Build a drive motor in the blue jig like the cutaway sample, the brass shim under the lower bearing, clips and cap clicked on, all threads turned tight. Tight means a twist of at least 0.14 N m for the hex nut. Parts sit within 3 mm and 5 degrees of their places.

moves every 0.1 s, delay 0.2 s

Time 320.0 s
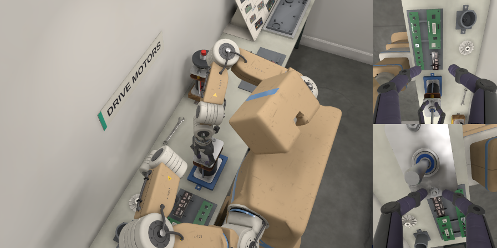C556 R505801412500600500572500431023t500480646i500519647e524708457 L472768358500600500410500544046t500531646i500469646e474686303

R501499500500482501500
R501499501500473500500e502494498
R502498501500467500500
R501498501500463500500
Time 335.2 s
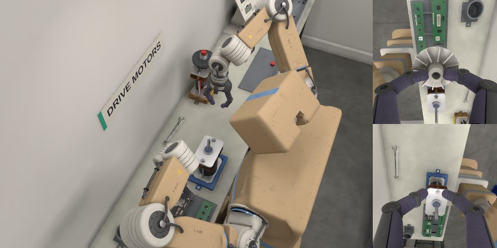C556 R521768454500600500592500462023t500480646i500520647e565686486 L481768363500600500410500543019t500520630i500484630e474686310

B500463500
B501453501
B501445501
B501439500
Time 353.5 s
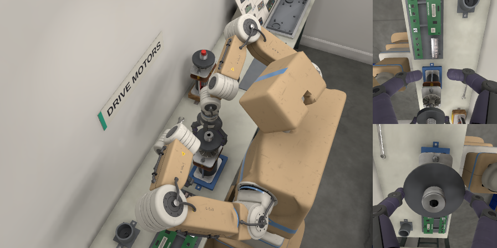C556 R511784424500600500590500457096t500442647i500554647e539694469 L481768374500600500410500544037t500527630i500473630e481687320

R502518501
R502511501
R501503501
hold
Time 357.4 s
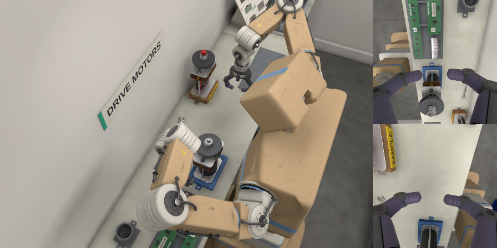C556 R551807508499600499593500464027t500474631i500518628e595717526 L481768375500600500410500544037t500527630i500473630e481687320

R528514557502495500500
R528514558502495500500
R529514560502495499500
R530514559502495499500
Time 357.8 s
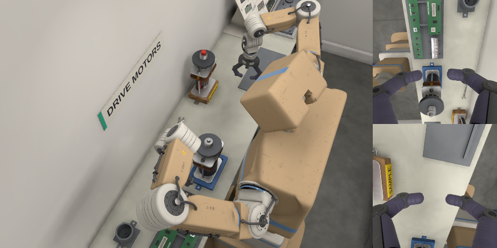C556 R561813529499600499596501470033t500475630i500525630e612729526 L481768375500600500410500544037t500527630i500473630e481688320

R530512558502495500500
R530512558502496500500e501509500 Le500500503
R529510554502497500500
R525508546502497500500
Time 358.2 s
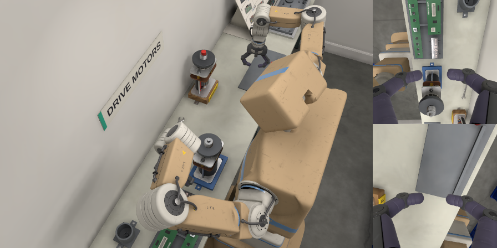C556 R574820553500600499597500477033t500475630i500525630e616734526 L481768375500600500410500544037t500527630i500473630e481688320

R518504536
R512501524
R506499513
hold
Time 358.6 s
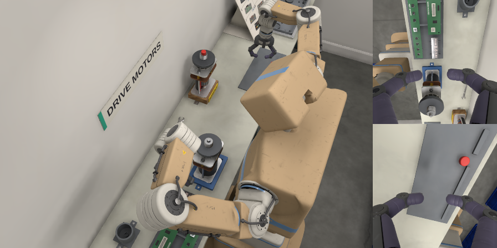C556 R584823568500600499598500480033t500475630i500525630e612734527 L481768375500600500410500544037t500527630i500473630e481688320

hold
R499497499
hold
hold
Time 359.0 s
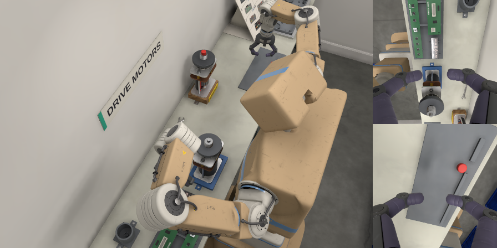C556 R584823569500600500598500480033t500475630i500525630e611734527 L481768375500600500410500544037t500527630i500473630e481688320

R499498498
R499497497
R499497497
hold
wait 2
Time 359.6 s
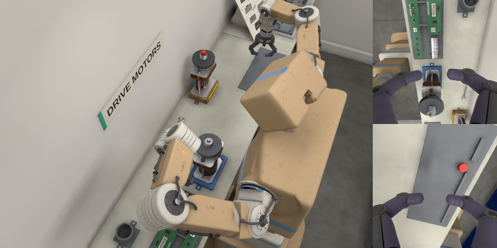C556 R583823569500600500598500480033t500475630i500525630e612734527 L481768375500600500410500544037t500527630i500473630e481688320

B496497500
B488490500
B477482500
B471476500
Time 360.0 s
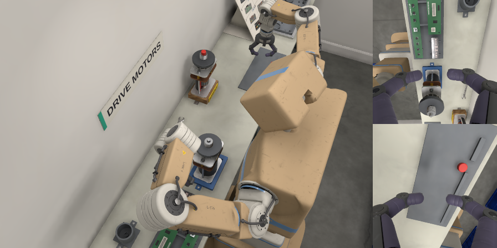C556 R585823569500600500598500480033t500475630i500525630e614734527 L482769375500600500410500544037t500527630i500473630e483687321

B471476501
R500499499 B477482501
B489491500
hold
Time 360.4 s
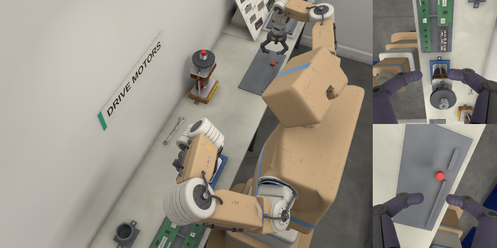C556 R601823573499600500598501480033t500475630i500525630e628734531 L499768379499600499410499544037t500527630i500473630e497687324

hold
hold
hold
hold
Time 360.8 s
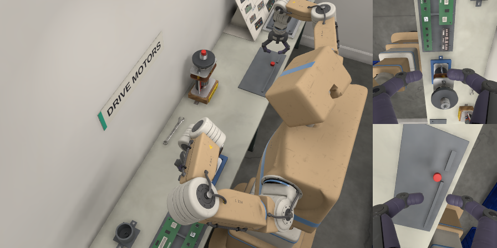C556 R600823573500600500598500480033t500475630i500525630e629734531 L497769378500600500410500543037t500527630i500473630e498688324

hold
hold
R500507499
R502516500
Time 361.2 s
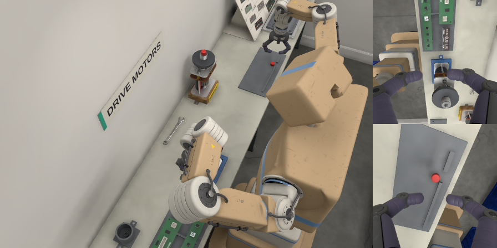C556 R600823573500600500598500480033t500475630i500525630e629734531 L498768379500600500410500544037t500527630i500473630e498688324

R503523500
R502524500e491513503
R502521500500500500500
R502515500
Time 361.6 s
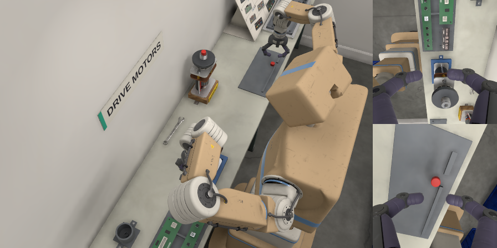C556 R601832573500600500598500480033t500475630i500525630e626738531 L498768379500600500410500544037t500527630i500473630e498687324

R500506499
R500501499
hold
hold
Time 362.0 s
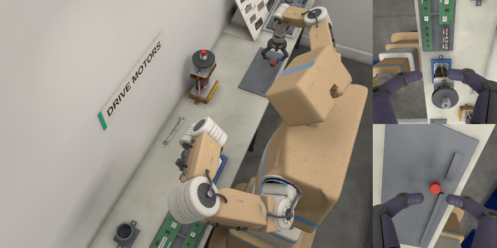C556 R601837574500600500598500480033t500475630i500525630e624740532 L498768379500600500410500543037t500527630i500473630e498687324

hold
hold
R501498499
hold
R501498499
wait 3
R501507498
R501516498
R501519499
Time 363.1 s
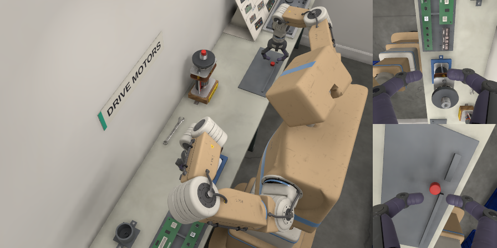C556 R601838574500600500598500480033t500475630i500525630e624740532 L498768379500600500410500543037t500527630i500473630e498687324

R501515499
R501508499
hold
hold
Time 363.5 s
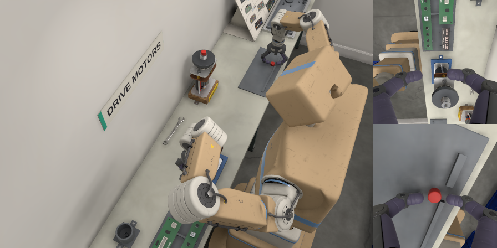C556 R602845574500600500598500480033t500475630i500525630e621744532 L498768379500600500410500543037t500527630i500473630e498687324

hold
Rt500506500i500496501
hold
Ri500495500
Rt500503500i500495500
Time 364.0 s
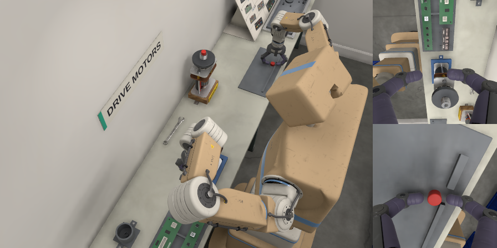C556 R602845574500600500598500480030t500477630i500523631e621744532 L498768379500600500410500543037t500527630i500473630e498687324

Ri500495500
Rt500497500i500495500
Ri500495500
Rt500500499i500498499
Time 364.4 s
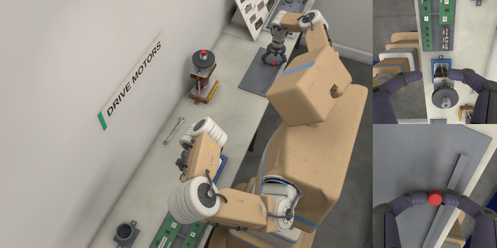C556 R602845574500600500598500480020t500481630i500518631e621744532 L498768379500600500410500543037t500527630i500473630e498687324

Rt500505498i500495497
Rt500508497i500493495
Rt500506498
Ri500492497
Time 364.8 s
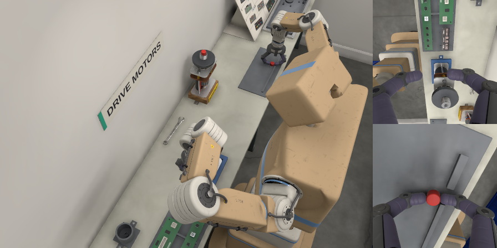C556 R602845574500600500598500480018t500481630i500515630e621744532 L498768379500600500410500544037t500527630i500473630e498687324

hold
Ri500493497
R500494498t500505498
R499488497
